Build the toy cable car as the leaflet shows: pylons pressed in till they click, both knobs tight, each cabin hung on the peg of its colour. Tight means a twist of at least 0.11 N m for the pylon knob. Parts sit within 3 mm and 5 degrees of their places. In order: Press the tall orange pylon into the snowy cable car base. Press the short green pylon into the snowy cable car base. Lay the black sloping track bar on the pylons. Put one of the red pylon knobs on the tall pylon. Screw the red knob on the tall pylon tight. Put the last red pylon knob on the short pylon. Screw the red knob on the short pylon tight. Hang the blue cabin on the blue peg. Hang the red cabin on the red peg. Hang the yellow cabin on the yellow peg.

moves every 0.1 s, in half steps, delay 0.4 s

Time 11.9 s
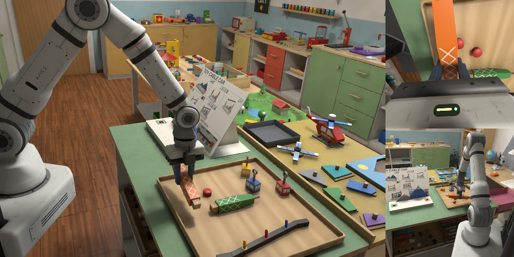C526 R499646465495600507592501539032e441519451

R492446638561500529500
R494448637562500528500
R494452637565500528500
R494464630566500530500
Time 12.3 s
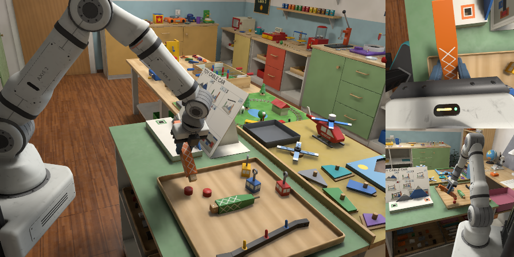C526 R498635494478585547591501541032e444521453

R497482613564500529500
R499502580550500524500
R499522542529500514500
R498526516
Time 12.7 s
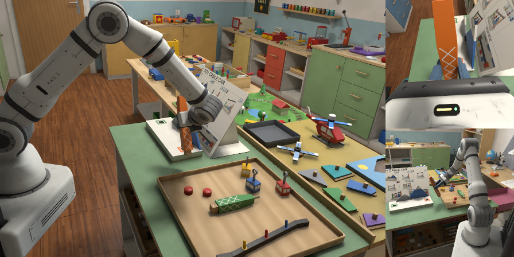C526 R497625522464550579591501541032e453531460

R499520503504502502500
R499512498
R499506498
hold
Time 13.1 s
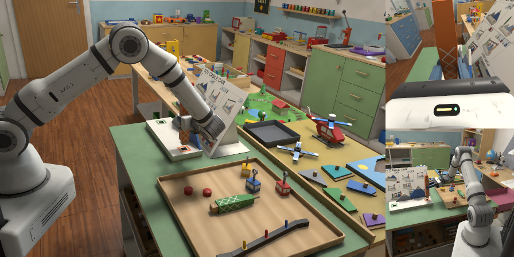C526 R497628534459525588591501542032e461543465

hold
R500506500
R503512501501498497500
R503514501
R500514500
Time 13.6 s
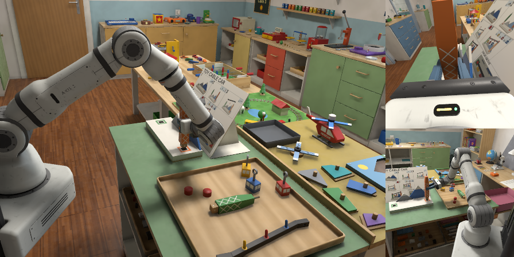C526 R497629534460525588591501541032e462544465

R499516498
R500520500
R500520500
R500518500
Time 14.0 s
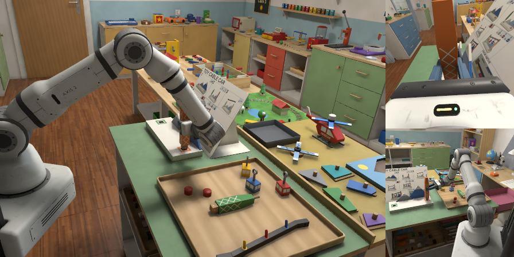C526 R497632534459525588591500542032e463546466

R500516500
R500516500
R500512500
R500510500
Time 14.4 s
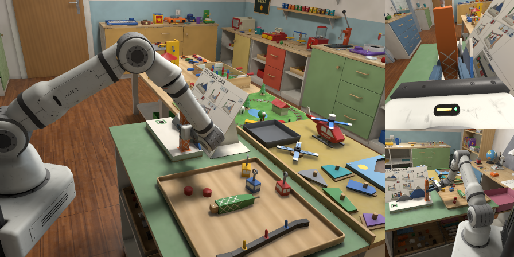C526 R497636534459525588591500542032e465549466

R500506500
R500506500
hold
hold
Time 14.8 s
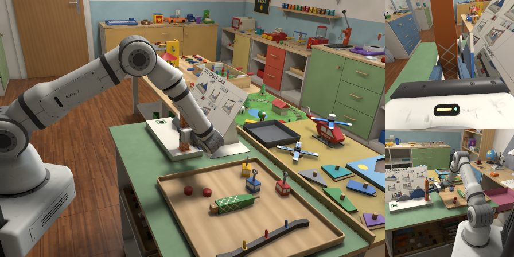C526 R497639534459525588591500542032e466551466

hold
R500504500
R500508500
R500512500
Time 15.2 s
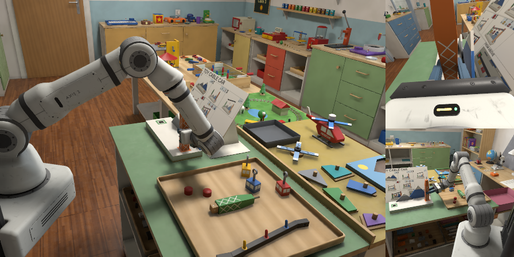C526 R497640534459525588591500542032e466552466

R501514502
R501516502
R501518502
hold
hold
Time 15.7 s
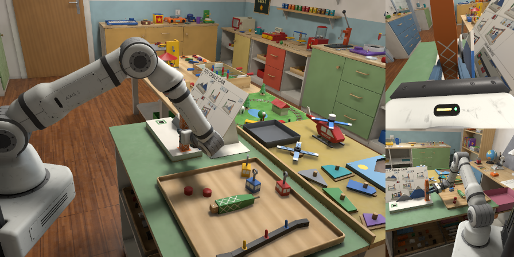C526 R497640533459524588591500542032e466552466

R501508502
R500498500
hold
R500496500
hold
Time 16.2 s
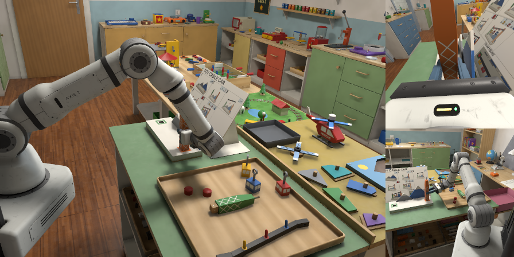C526 R497640534459524588591500542032e466552466

hold
R500500500500500500500
hold
hold
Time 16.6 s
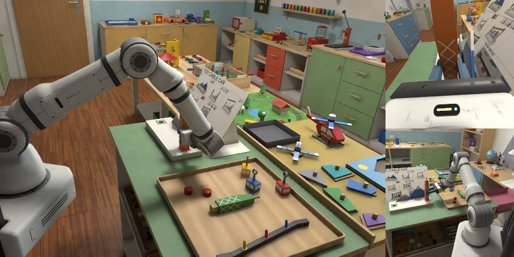C526 R497640534459525588591500542032e466552466

hold
R500500500500500500524
hold
hold
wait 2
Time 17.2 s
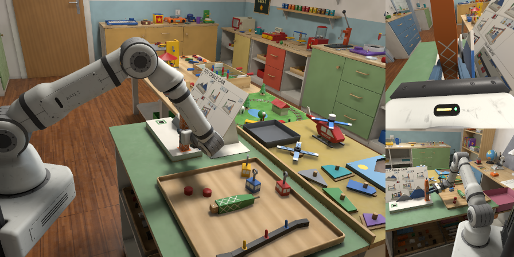C526 R497640534459524588591500542032e466552466

hold
R503496493
R512490475499502498500
R526484449496504501500
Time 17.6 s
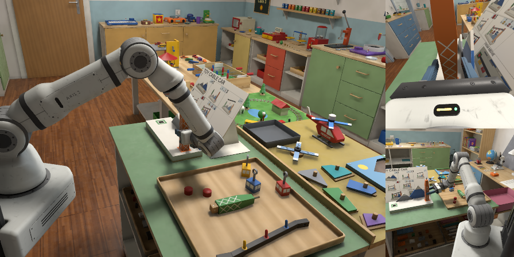C526 R497640534459524588591500542056e466552466

R541482421486508505500
R556486404475518510500
R562496400458534516500
R563508401444544521500
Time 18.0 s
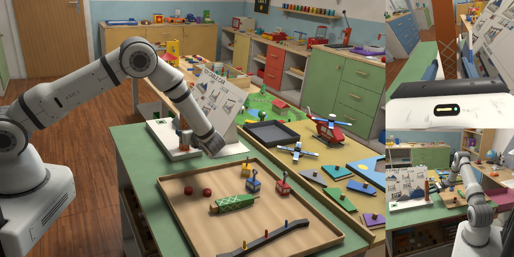C526 R500638528461526588591500541056e466551463

R564512406436546524500
R564516408436548524500
R564516408436548524500
R561516408436548524500
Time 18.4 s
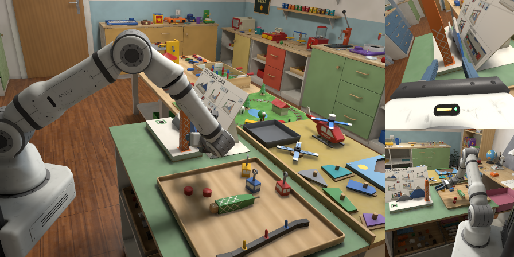C526 R512637507476546585597519517056e463542451

R561516408436548524500
R559518409436548524500
R556520409436548524500
R552522409436548524500
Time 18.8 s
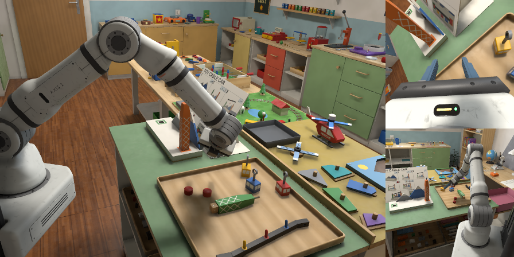C526 R525640487490578562589535471056e459536447

R546528411436548524500
R537534419438546523500
R524544433444542521500
R511546452455532516500
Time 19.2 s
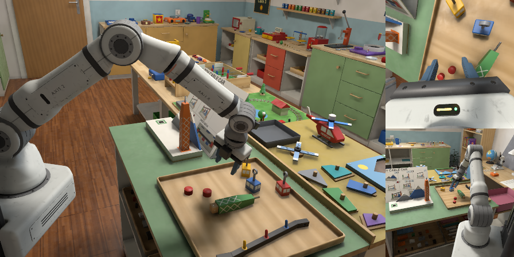C526 R537644468489596526566527429056e463541447

R499542474477516509500
R496530491492504503500
R495514496
hold
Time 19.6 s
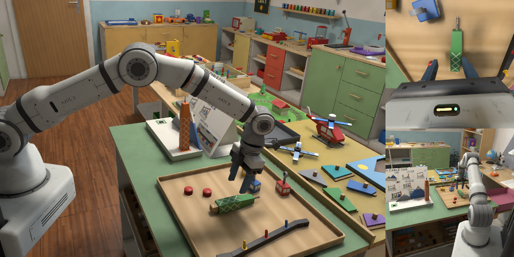C526 R542652453477597493538503408056e471556450

hold
hold
R498516497
R494530495501500497500
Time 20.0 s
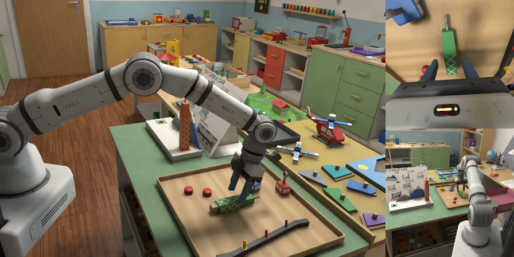C526 R541656452476596490537500407056e472558450

R491538494
R491534494
R493528497
R496518498
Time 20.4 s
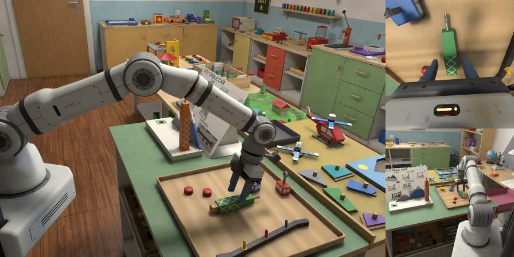C526 R541660451476597491537500407056e473559450

hold
R500502500
hold
hold
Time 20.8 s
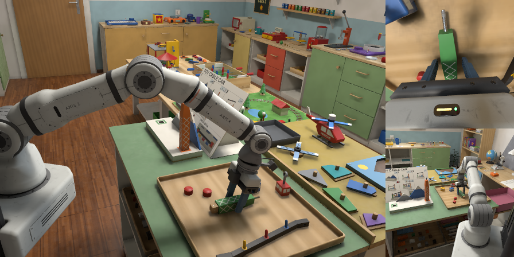C526 R539665450477597491537500407056e473560449

R500500500500498500460
R500500500500498500460
R500500500500500500460
R500498500500500500460
R500498500500500500460
R500500500500500500464
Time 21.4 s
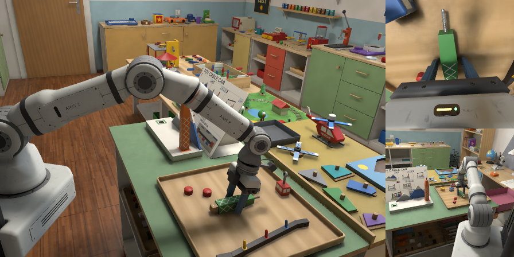C526 R539666450477597490537500407056e473561449

hold
hold
R500496500
R500478500
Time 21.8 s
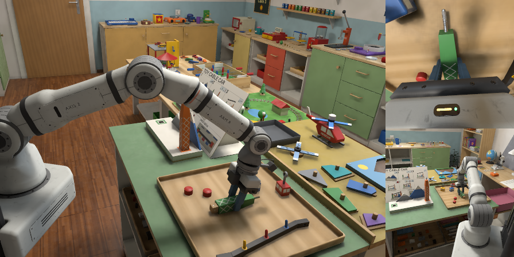C526 R539666450477597490537500407032e473561449

R494456502
R467438515
R436430531
R417428549501500497500
R410432559502500496500
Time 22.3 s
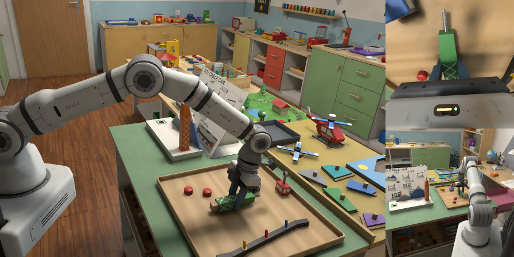C526 R539661450477597491537500407032e472558449

R409436569505500489500
R414436576508500483500
R419436580511500478500
R424438583513500477500
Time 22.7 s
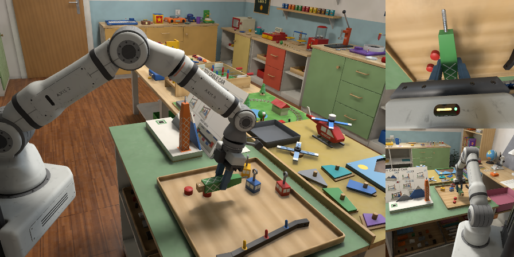C526 R523647460479597491538499407032e459537454

R427440588513500477500
R429442592512500475500
R433444597513498472500
R437446599514498471500
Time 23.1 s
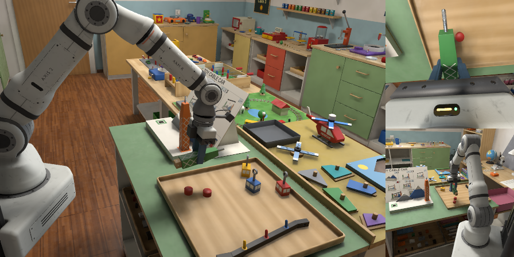C526 R506634477495600498538500407032e438518458

R440448604514498471500
R444452606516500470500
R447456611516500467500
R451460613516498467500
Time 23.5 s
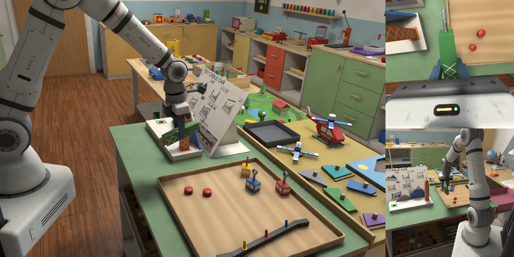C526 R492622497515599506538500408032e417507460

R458468609514498471500
R467476600513498472500
R471484592513500472500
R474490590514500474500
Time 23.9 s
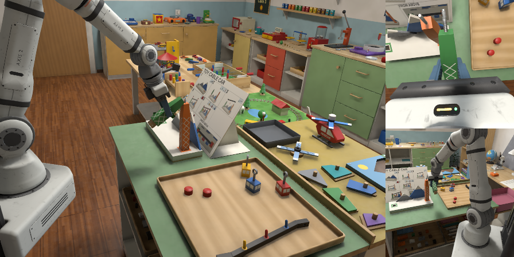C526 R481613520538591517539500408032e403503461

R480494591514500474500
R483500596514498471500
R484508608516498467500
R483518621519498463500
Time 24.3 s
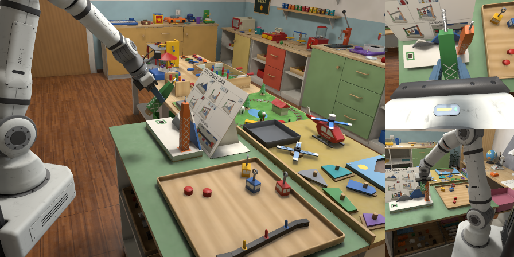C526 R474609541555580524540500408032e400504468

R487532623517500462500
R493546618517498462500
R499562609519498463500
R504572599517498464500
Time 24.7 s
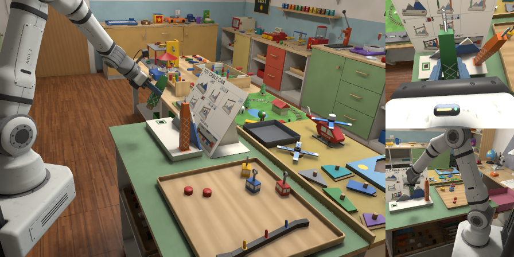C526 R471611563571562532541500409032e400510484

R508576579515498468500
R509572556512500475500
R509556530507500486500
R505542514
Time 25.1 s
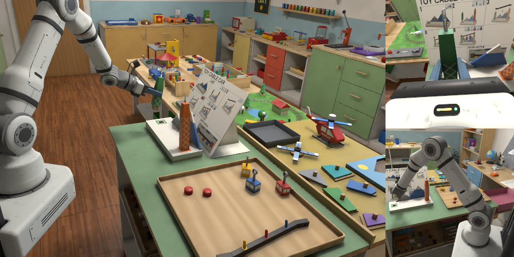C526 R470624587584538539542500409032e403528509

R504526502
R503514501
R502506499
hold
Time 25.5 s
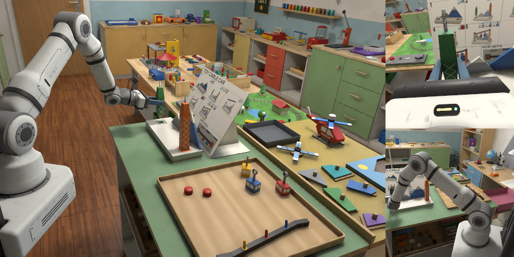C526 R472636596588525541542500409032e405544522

hold
hold
hold
R503502501
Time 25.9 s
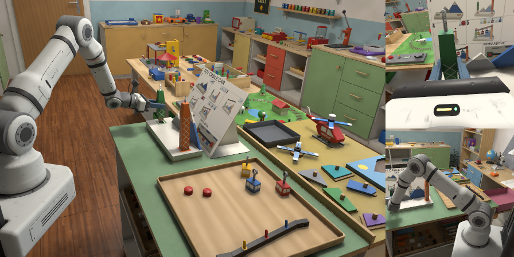C526 R472638596588525541542500409032e405545523

R504508499499502498500
R503512501
R500514500
R500514500
R500518500
R500520500
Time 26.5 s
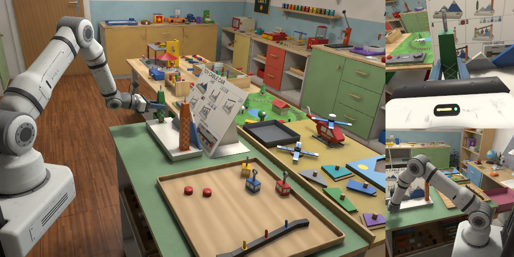C526 R472640596588525540541499409032e405547524

R500518500
R500516500
R502514499
R502512499
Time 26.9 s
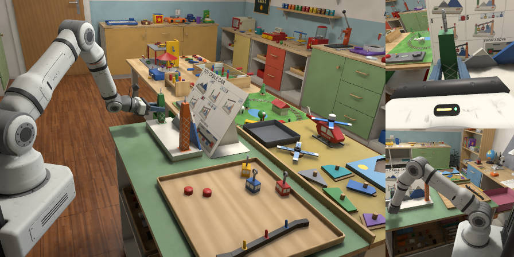C526 R472644596588525540541499409032e406550525

R502516499
R502518499
R502520499
hold
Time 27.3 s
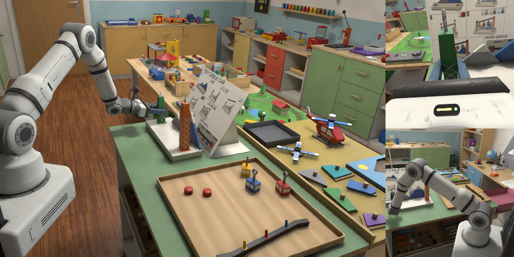C526 R472646596588525540542500409032e406552526

hold
R502508499
R502498499
R502496499
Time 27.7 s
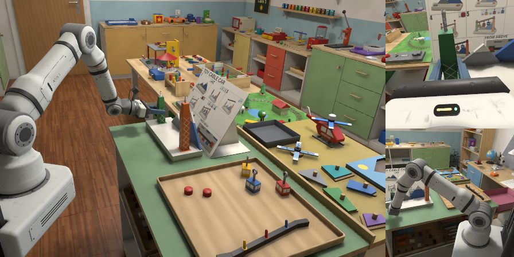C526 R472646596588524540541500409032e406552526

hold
hold
R499498498500500500500
hold
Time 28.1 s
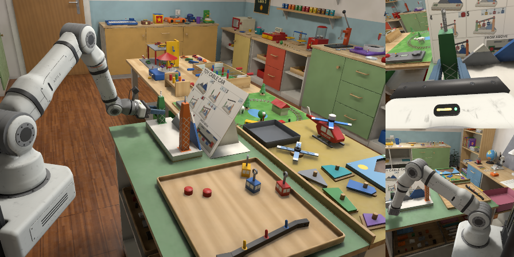C526 R472646596588524540541499409032e406552526

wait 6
R500498500500500500512
hold
hold
hold
hold
hold
R495500496
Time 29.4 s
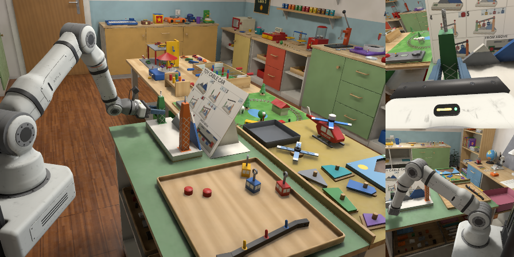C526 R472645596588524540541499409042e406552526

R480494489498500501500
R461484478
R437472461
R423464441
R439452418
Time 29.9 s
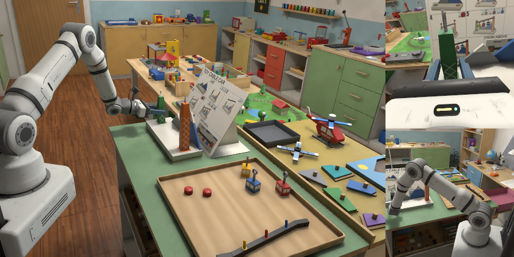C526 R471645595588525540542499409044e405550526

R469444398
R498442383501506502500
R518448377504516502500
R534456373508530504500
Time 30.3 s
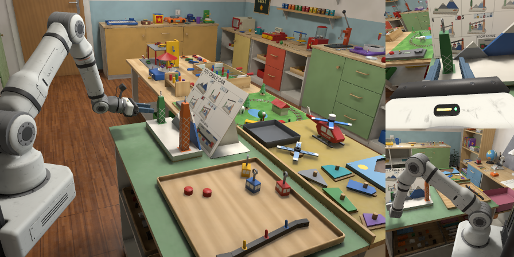C526 R457638583588525540542499409044e397539520

R545466370509542506500
R552472370510550508500
R558478371511554509500
R564486370514556510500
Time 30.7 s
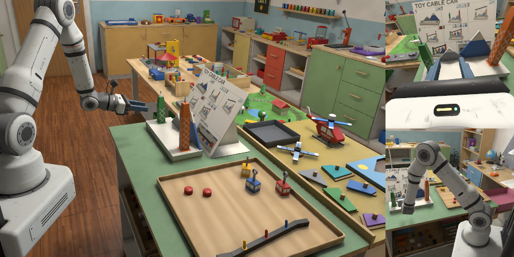C526 R459627558591526532532502405044e397525507

R565492371514556510500
R567496375515558512500
R569500378517558510500
R572506378520558511500
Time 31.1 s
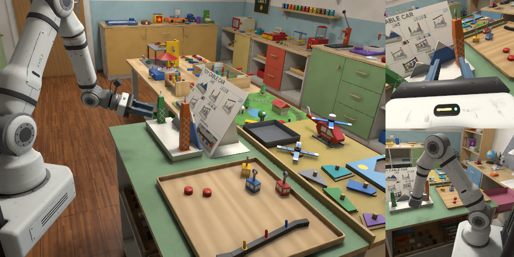C526 R470622531595530499496512401044e401518498

R573510380520558511500
R574514385521556513500
R574516389522556511500
R576518391524556510500
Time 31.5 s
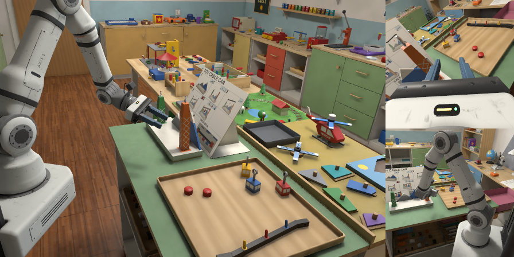C526 R484622505585540466456521413044e411516489

R575522393524556510500
R576524398526554509500
R576526402527554508500
R578528406530554509500
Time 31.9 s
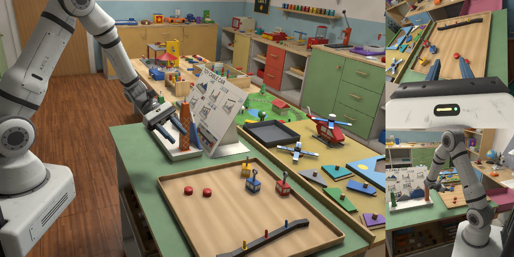C526 R499626481563553443423528442044e424517480

R581530409532552507500
R580530412532552505500
R580532414534552504500
R582534418537552501500
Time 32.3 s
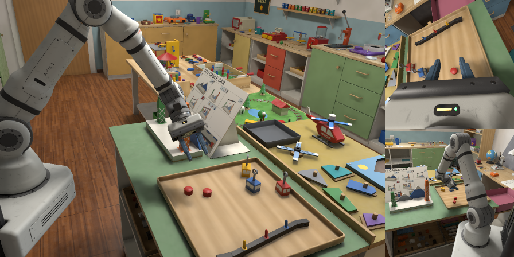C526 R515631460533569436406530484044e439522470

R586534420539550500500
R585536423539550497500
R588538426542552494500
R588540433543552492500
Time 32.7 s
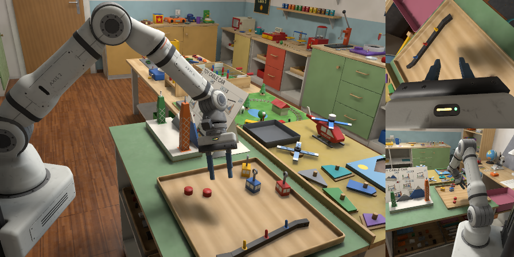C526 R532638441508585448407526528044e455533457

R582540439544550490500
R571542452540544487500
R556540465533536488500
R532536483520520491500
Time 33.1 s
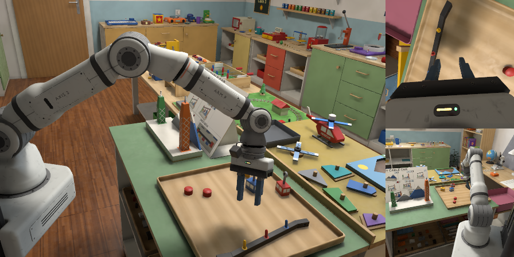C526 R551646425495597475427514567044e469550441

R514530495
R503516501
R501506502499500498500
hold
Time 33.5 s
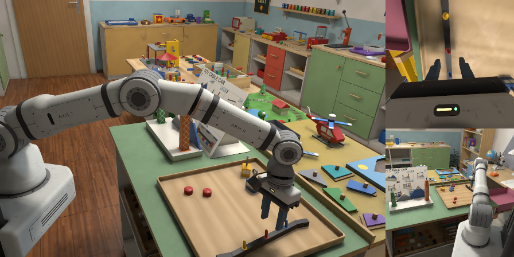C526 R562655417499600499447500585044e475566429

hold
hold
R498502501500500500497
R496514501
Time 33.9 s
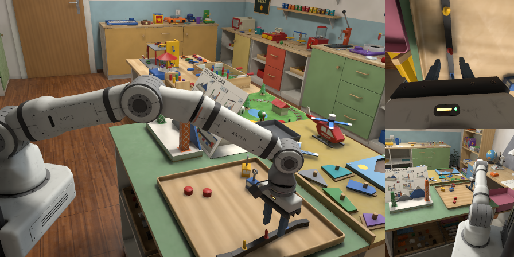C526 R563657417501600500447501585044e475567429

R494528499
R496538498
R499536498
R500528500
R500518500
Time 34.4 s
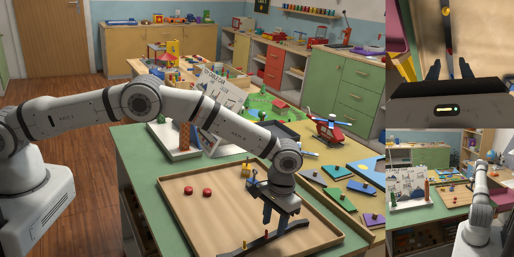C526 R562659417501600500447501585041e476568429

hold
hold
R500500500
hold
